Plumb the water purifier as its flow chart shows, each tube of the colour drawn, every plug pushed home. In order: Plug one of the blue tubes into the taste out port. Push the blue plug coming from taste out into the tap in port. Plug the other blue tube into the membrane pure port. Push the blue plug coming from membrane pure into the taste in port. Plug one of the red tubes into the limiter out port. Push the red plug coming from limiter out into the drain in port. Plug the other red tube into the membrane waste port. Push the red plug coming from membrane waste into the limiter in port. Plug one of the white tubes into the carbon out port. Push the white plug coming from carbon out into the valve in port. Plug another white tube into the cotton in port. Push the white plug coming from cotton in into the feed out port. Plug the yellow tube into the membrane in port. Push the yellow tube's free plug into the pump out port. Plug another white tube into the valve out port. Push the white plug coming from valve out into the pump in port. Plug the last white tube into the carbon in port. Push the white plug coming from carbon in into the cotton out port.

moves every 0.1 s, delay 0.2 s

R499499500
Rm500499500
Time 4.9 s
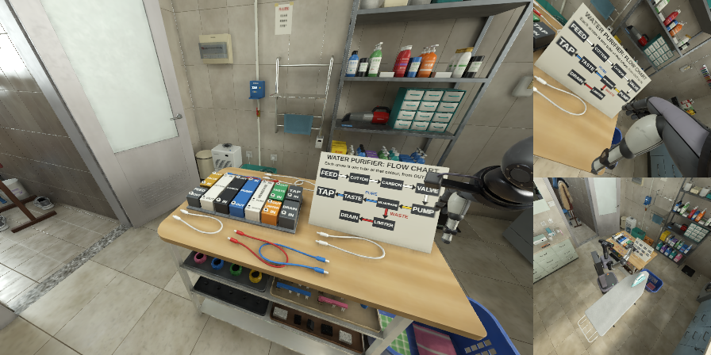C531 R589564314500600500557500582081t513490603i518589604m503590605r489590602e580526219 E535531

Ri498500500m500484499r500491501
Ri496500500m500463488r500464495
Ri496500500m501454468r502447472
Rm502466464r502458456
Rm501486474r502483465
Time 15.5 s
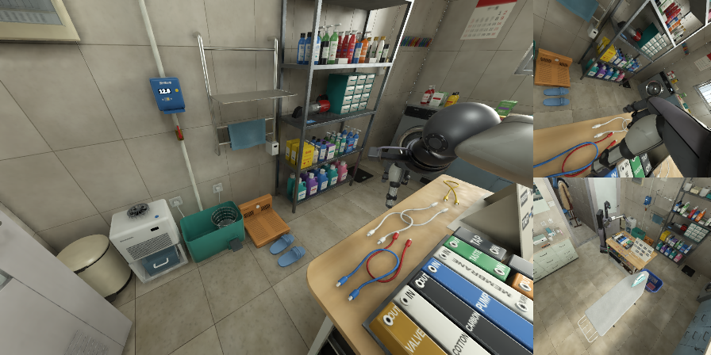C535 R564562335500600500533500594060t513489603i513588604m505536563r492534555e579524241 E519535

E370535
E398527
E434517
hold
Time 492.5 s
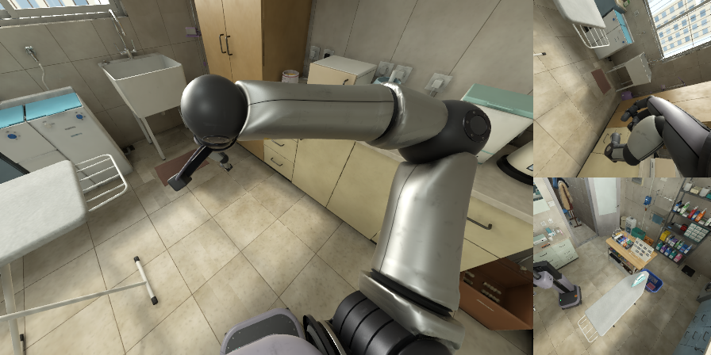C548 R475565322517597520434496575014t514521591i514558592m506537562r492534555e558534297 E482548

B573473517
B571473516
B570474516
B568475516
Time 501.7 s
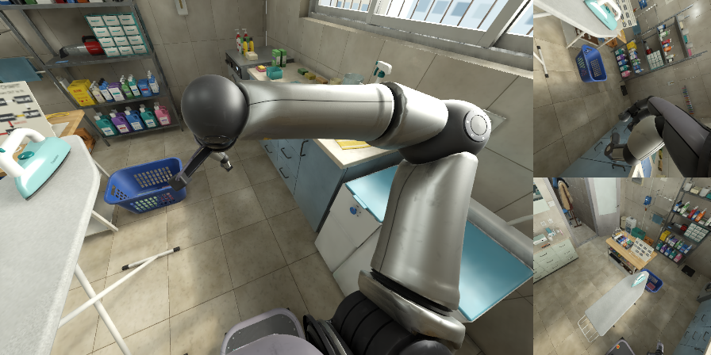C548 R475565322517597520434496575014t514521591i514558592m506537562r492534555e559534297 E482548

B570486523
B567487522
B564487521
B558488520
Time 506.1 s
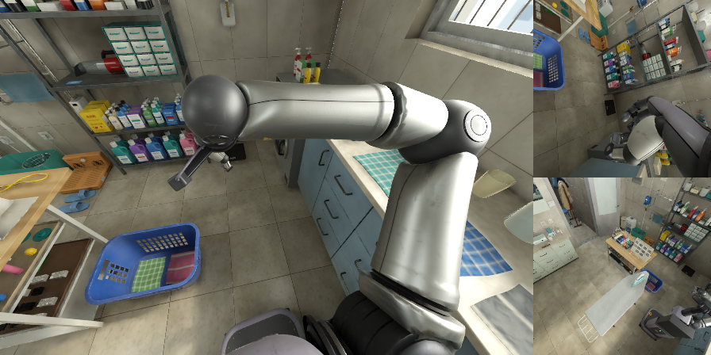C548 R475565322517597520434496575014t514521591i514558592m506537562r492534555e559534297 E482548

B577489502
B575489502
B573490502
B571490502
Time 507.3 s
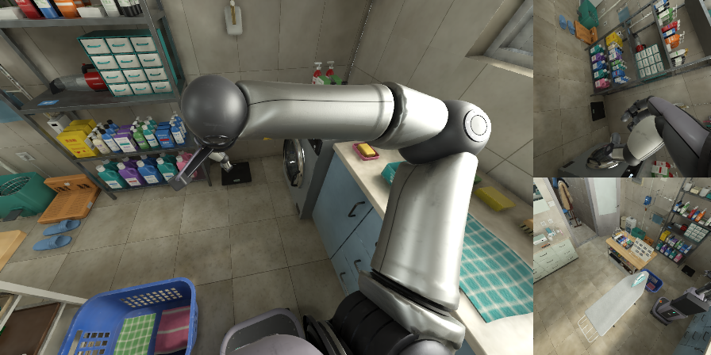C548 R475565322517597520434496575014t514521591i514558592m506537562r492534555e559534298 E482548

B540494501
B535495501
B531495501
B527496500
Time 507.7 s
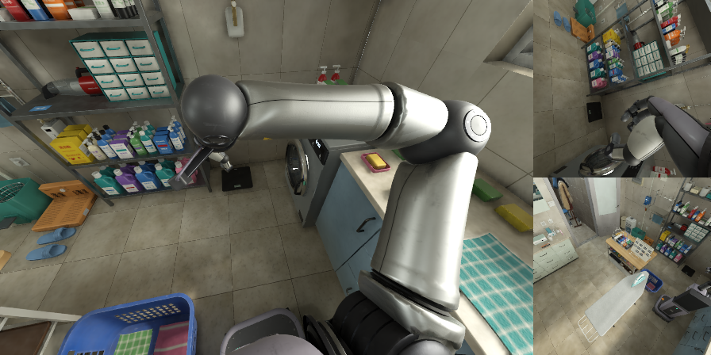C548 R475565321517597519434497575014t514521591i514558592m506537562r492534555e559534299 E482548

B522497500
B517498500
B511498501
B506499501
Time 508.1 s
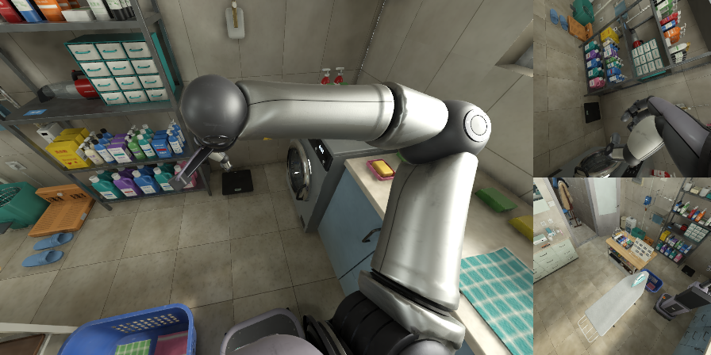C548 R475565321517597519434497575014t514521591i514558592m506537562r492534555e559534300 E482548

B503499501
B505498505
B511495511
B519491518
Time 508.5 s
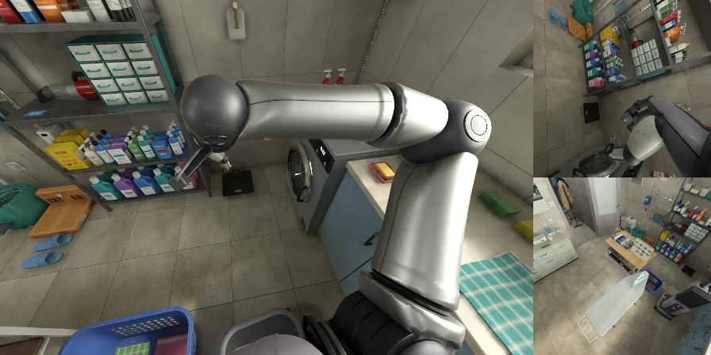C548 R475565322517597520434496575014t514521591i514558592m506537562r492534555e558534301 E482548

B526487524
B532485530
B538483536
B544480542
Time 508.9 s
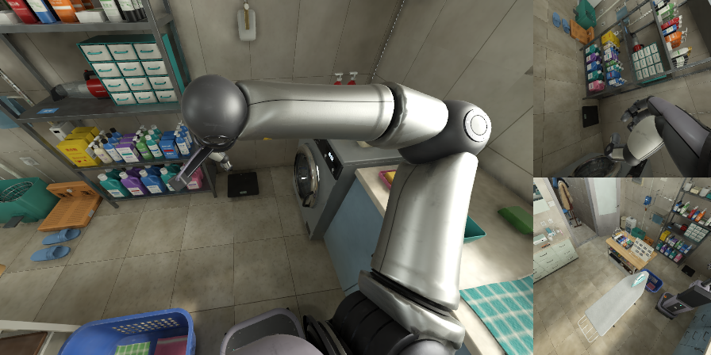C548 R475565322517597520434496575014t514521591i514558592m506537562r492534555e559534299 E482548

B549478547
B554476552
B558475555
B562473559
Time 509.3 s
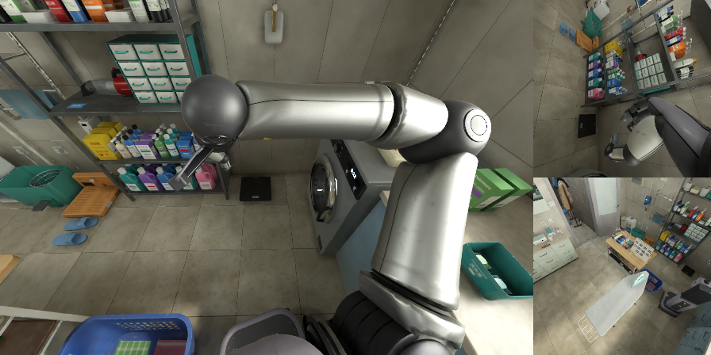C548 R475565322517597520434496575014t514521591i514558592m506537562r492534555e559534298 E482548

B565472562
B568471564
B570470566
B571470567
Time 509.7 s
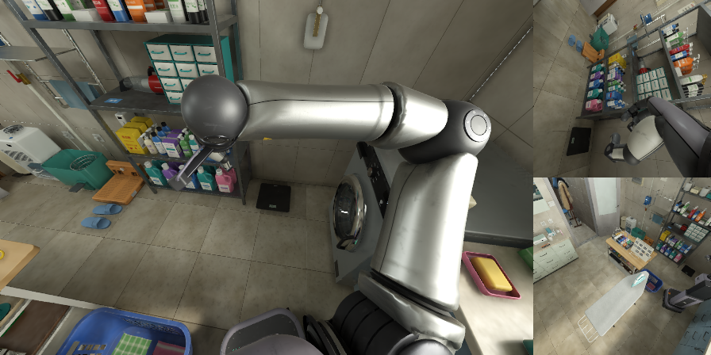C548 R475565322517597520434496575014t514521591i514558592m506537562r492534555e559534296 E482548

B571470567
B570470566
B569471566
B567471564
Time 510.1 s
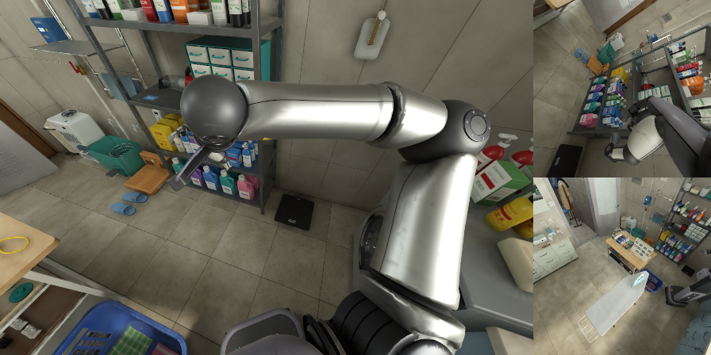C548 R475565322517597520434496575014t514521591i514558592m506537562r492534555e559534296 E482548

B565472562
B562473559
B558475555
B554476551
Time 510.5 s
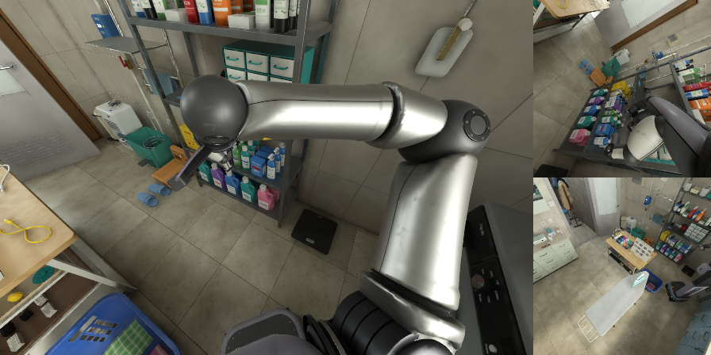C548 R475565321517597520434496575014t514521591i514558592m506537562r492534555e559534296 E482548

B549478547
B544481542
B537483536
B531485530
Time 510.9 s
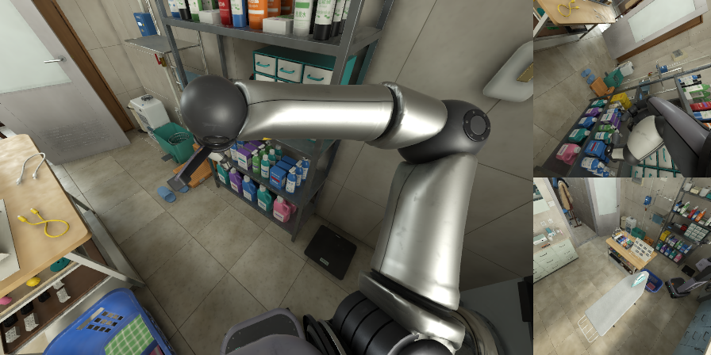C548 R475565321517597519434497575014t514521591i514558592m506537562r492534555e559534297 E482548

B525488524
B519492518
R499499498 B512495511
B505497505
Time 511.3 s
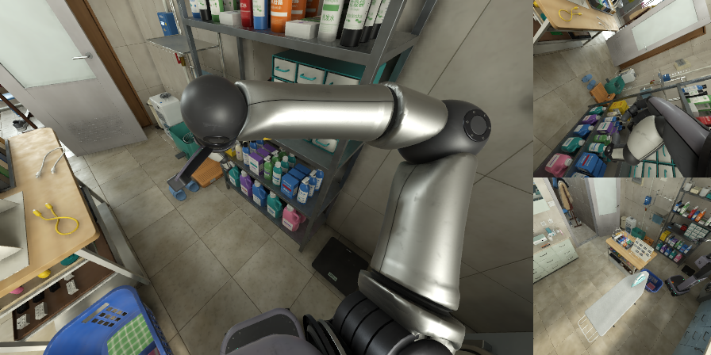C548 R475565321517597519434496575014t514521591i514558592m506537562r492534555e558534299 E482548

B503498505
B506496512
B513492522
B520489531
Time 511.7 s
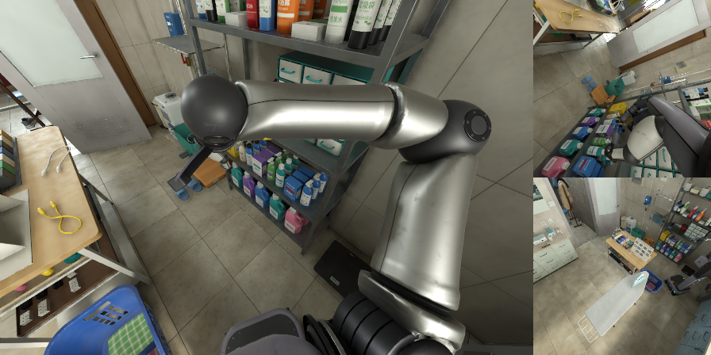C548 R475565321517597520434496575014t514521591i514558592m506537562r492534555e559534301 E482548

B525486539
B530483548
B535481556
B539479563
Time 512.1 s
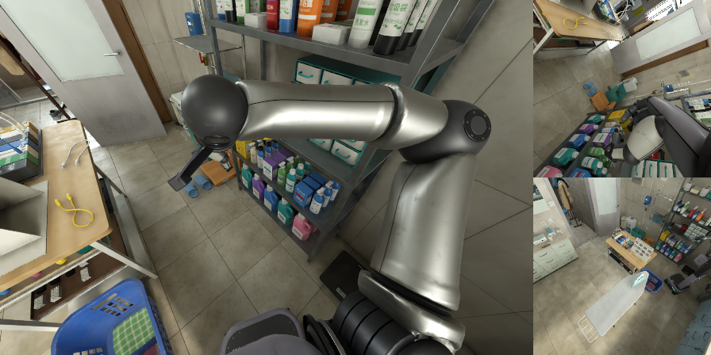C548 R475565322517597520434496575014t514521591i514558592m506537562r492534555e559534299 E482548

B543478569
B547476574
B550474579
B552473583
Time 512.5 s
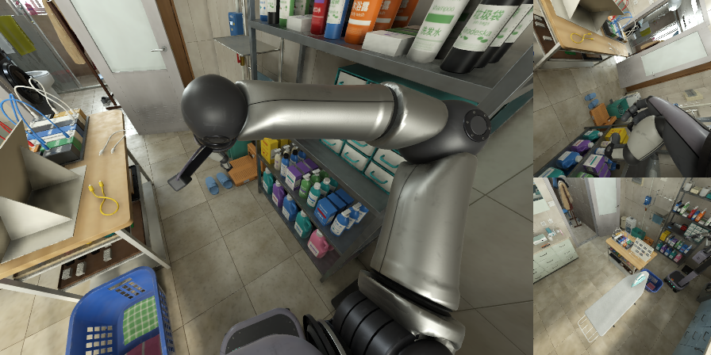C548 R475565322517597520434496575014t514521591i514558592m506537562r492534555e560534297 E482548

B554473585
B555473586
B555472587
B555472587
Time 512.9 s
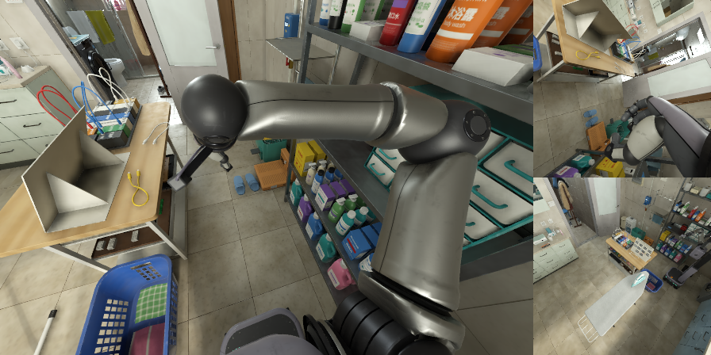C548 R475565322517597520434496575014t514521591i514558592m506537562r492534555e560534296 E482548

B554473585
B552474582
B549475579
B546476574
